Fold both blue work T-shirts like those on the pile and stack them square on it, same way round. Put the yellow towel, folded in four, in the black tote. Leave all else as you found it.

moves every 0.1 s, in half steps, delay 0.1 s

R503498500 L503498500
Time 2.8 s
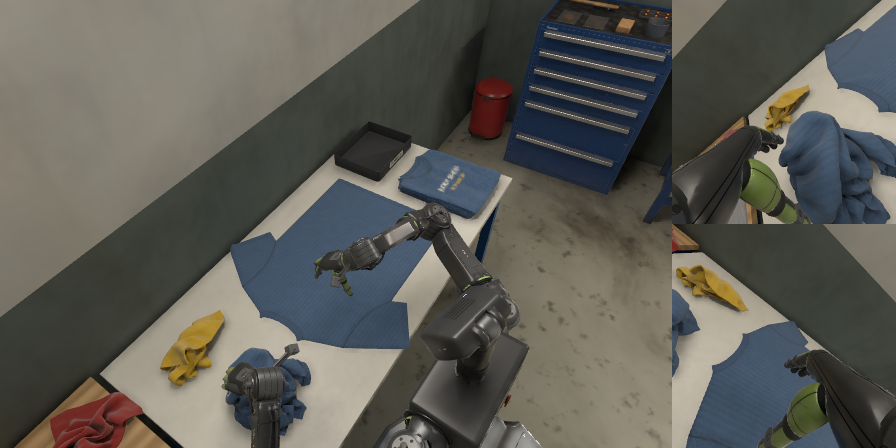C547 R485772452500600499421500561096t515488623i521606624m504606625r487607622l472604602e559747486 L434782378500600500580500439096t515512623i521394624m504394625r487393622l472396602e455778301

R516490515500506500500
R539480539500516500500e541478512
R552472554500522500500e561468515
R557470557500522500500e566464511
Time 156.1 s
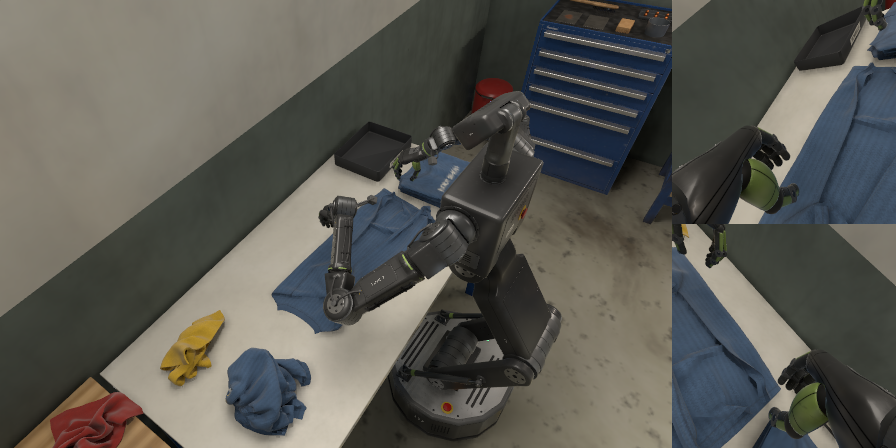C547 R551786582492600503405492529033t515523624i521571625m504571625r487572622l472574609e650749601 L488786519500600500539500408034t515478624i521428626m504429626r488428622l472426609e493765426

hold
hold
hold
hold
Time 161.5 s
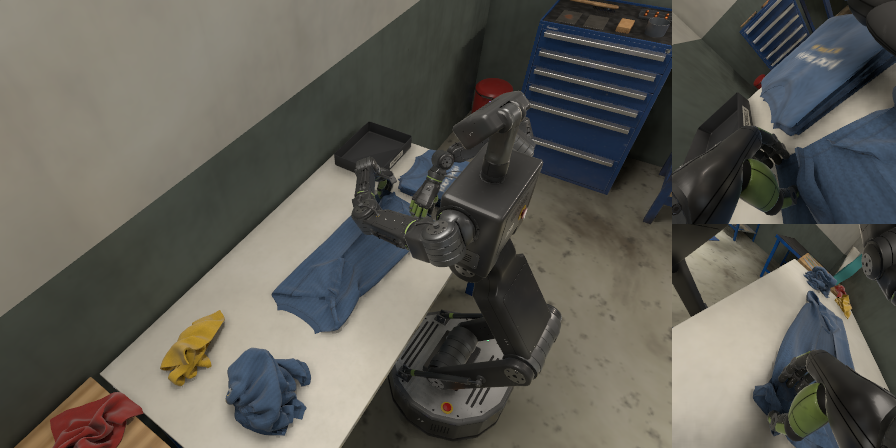C547 R570814557500600500437500423041t515519624i521575626m504575625r487575622l472577609e653752599 L534815593500600500440500420039t514480624i521426626m504426626r488426622l472424609e514755501

hold
R500498497 L500498497
hold
R501496494
hold
R500498497
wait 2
R500500497 L500500497
R500502497 L500502497
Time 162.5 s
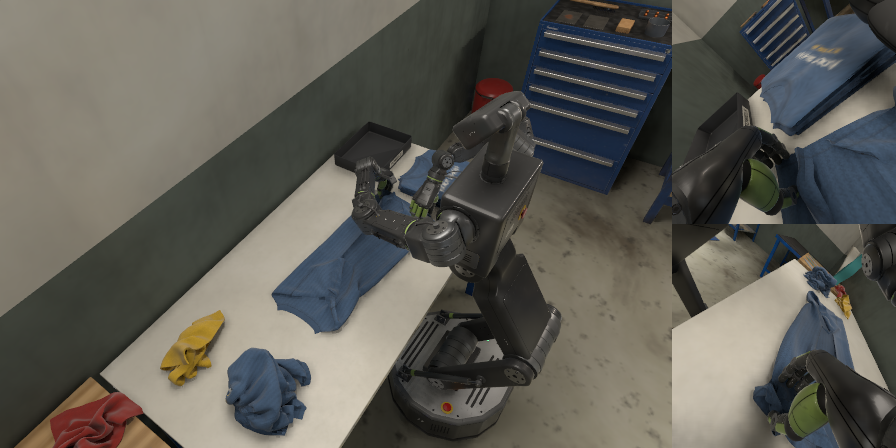C547 R570814557500600500437500423041t515519624i521575626m504575625r487575622l472577609e653752599 L534815593500600500440500420039t514480624i521426626m504426626r488426622l472424609e514755501

R500504497 L500504497
R500504497 L500504497
R500502497 L500504497
R500502497 L500502497
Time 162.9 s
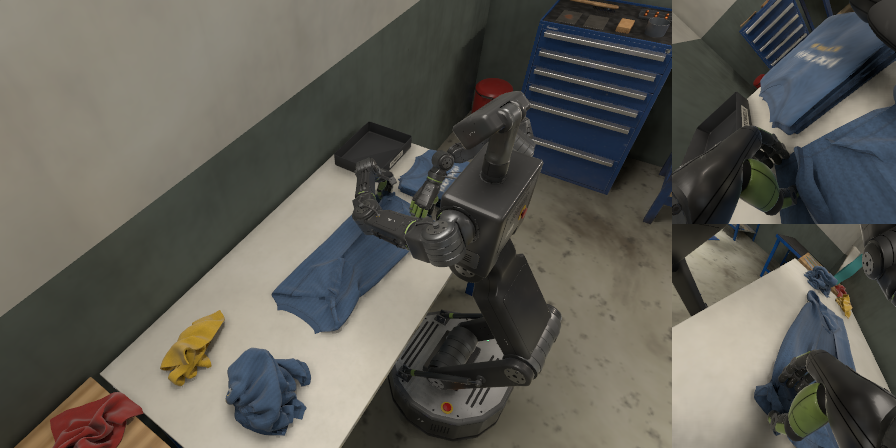C547 R570815557500600500437500423041t515519624i521575626m504575625r487575622l472577609e653752599 L534816593500600500440500420039t514480624i521426626m504426626r488426622l472424609e514756501

R500502497 L500502497
R500504497 L500504497m500500499
L499506496m500499499
R499502498 L499504496t501501500
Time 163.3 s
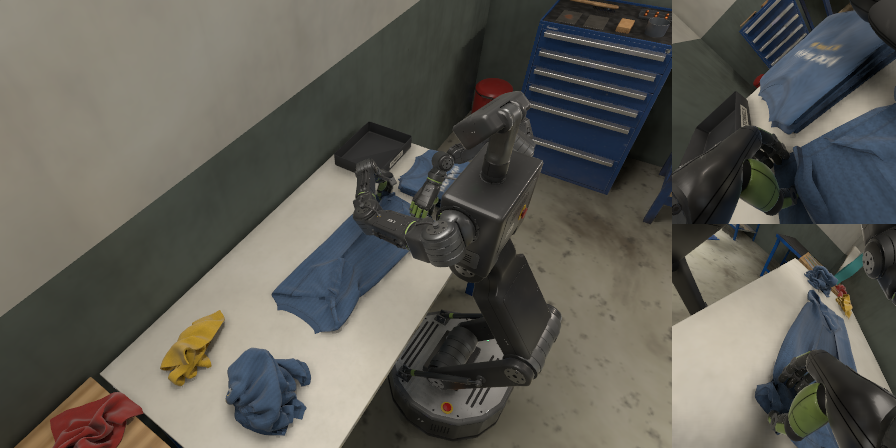C547 R570816557500600500437500423041t515519624i521575626m504575625r487575622l472577609e653753599 L534817593500600500440500420038t514480624i521427626m504427625r488426622l472424609e515756501

hold
Li499499500
R500502497 L499504496m500499501
Ri499501500
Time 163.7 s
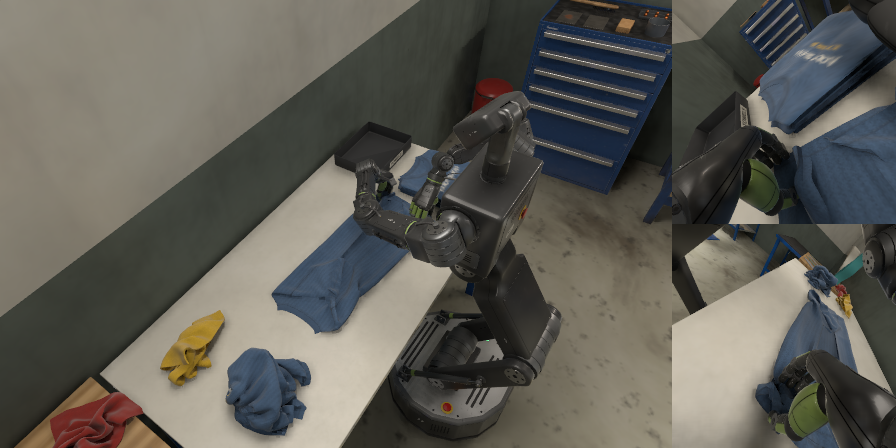C547 R570816557500600500437500423041t515519624i521575625m504575625r487575622l472577609e653753599 L534817593500600501440501420039t515480624i521427626m504426624r488426622l472424609e515756501

Rt500499501 Li500499499
Rm501501501
hold
Li500499500m501499501
hold
Rt501501500i501500500 Li500499501
Rt500503500m499500500r500495500l501496500 Lt501498500i500502501m500501501r500502500l500502500
R500502497t501509499i500496500m500498500r500494500l501494500 Lt501494499i500501500m499501500r500505500l500504500
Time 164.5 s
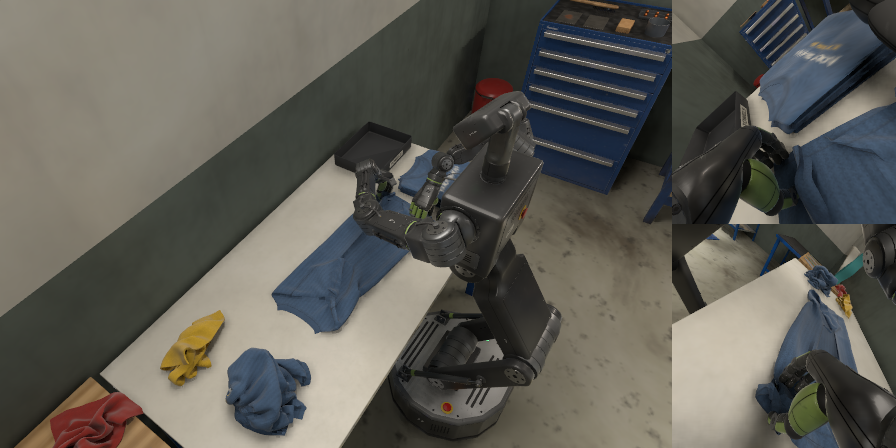C547 R570817557500600500437500423041t515518625i521575625m505575625r487575622l472577609e653753599 L534817593500600501440501420039t515480624i521425625m505426625r488426622l472424609e515756501

Rt501514497i500493499m500496499 L500504493t501488498i500505499m499503499l500505500
R499502496t501517496i500491498m500495499r500496500l500496500 L497504492t501483497i500507499m500505499r500504500
Rt501514496i500492498m500495499r500497500l500497500 L497502492i500507499l500503500
Rt500509498i500494499m500496500r500497500l500497500 L497502492t501490498i500506499m500504500r500503500l500503500
